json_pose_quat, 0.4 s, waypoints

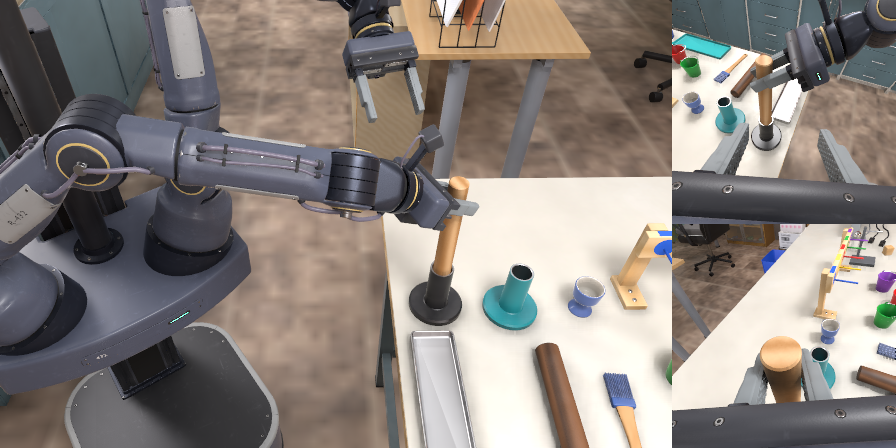R 416 467 253, 14 85 -50, 99 -16 0, 29. L 248 468 326, 78 -26 -57, -32 -95 0, 70. Camera 814 -56 825, -58 42 -70, 58 81 0
{"right": {"position": [0.416, 0.467, 0.253], "rotation": [0.321, -0.660, -0.562, -0.380], "gripper": 0.029}, "left": {"position": [0.248, 0.468, 0.326], "rotation": [0.075, 0.874, -0.141, 0.459], "gripper": 0.070}}

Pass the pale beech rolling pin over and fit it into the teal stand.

{"right": {"position": [0.416, 0.467, 0.308], "rotation": [0.323, -0.657, -0.565, -0.381], "gripper": 0.000}, "left": {"position": [0.269, 0.462, 0.326]}}
